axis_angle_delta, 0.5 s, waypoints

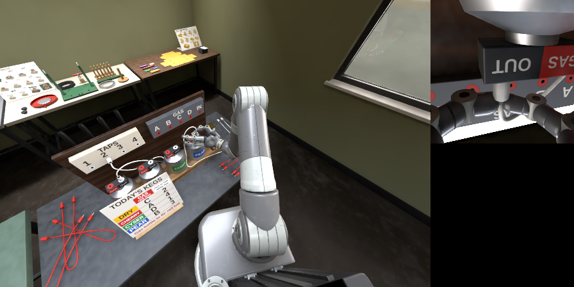R 672 142 1016, 69 72 6, -72 69 2, 2, tips 0 -16 157, 30 95 177, 0 10 159, -30 102 174. Base. Camera 14 141 1668, 62 -12 -77, -19 -98 0

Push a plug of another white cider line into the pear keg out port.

position: 0.0 0.0 0.2; rotation: 0.90 -0.44 0.03 0.1; gripper: 1.3; thumb: 0.0 -0.9 0.1; index: 0.0 2.7 -1.7; middle: 0.0 1.2 0.0; ring: 0.0 1.4 -1.0
base: 0.0 0.0 0.0
